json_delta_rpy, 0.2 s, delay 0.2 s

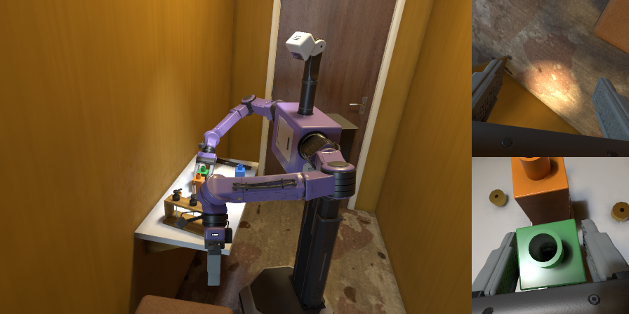R 462 -190 97, 27 66 -70, 93 -38 0, 64. L 501 610 256, 6 46 -89, -7 -88 -46, 94. Base. Camera 581 1222 879, -18 -89 -43, -98 17 5

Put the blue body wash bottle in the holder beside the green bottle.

{"right": {"position": {"x": -2.0, "y": -2.5, "z": 8.0}, "grip": 0.67}}
